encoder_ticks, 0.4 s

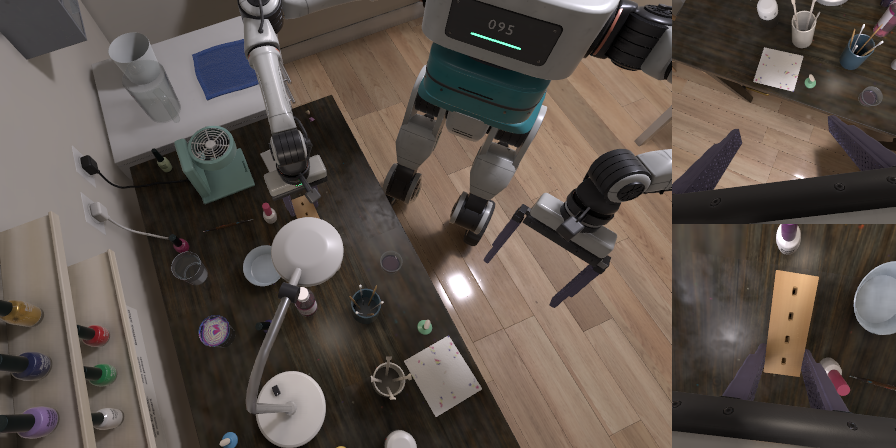R joints 90 47 -104 89 -90 76 -7, 503 -272 59, 0 -1 -100, 76 -65 0, 49. L joints 112 56 -107 115 -96 70 49, 509 228 214, 40 -8 -91, -20 -98 0, 128. Torso joints 324. Base. Camera 859 44 994, -34 -22 -91, -46 89 -4
3070,2578,860,3064,1023,2912,1969,49,3325,2691,832,3360,957,2847,2601,128,324,0,0,2048

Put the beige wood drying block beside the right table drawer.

3032,2569,851,3049,998,2870,1969,45,3325,2691,832,3360,957,2846,2600,128,324,0,0,2048
